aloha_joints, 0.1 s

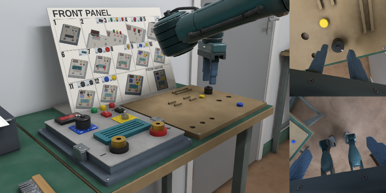R joints 113 26 -91 99 -68 95 -105, 412 -63 270, 0 0 -100, 0 -100 0, 110. L joints 60 42 -59 90 68 -99 -45, 503 243 50, 0 0 -100, 100 7 0, 39. Torso joints 367. Base. Camera -338 581 269, 94 -14 -30, -15 -99 -1
[1.049, 0.727, -1.034, 1.575, 1.182, -1.735, -0.787, 0.36, 1.976, 0.447, -1.591, 1.736, -1.184, 1.663, -1.839, 1.00, 0.367, 0.000, 0.000, 0.000]

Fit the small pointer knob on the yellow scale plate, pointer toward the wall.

[1.032, 0.726, -1.042, 1.563, 1.169, -1.711, -0.804, 0.36, 1.975, 0.447, -1.591, 1.735, -1.184, 1.663, -1.839, 1.00, 0.367, 0.000, 0.000, 0.000]
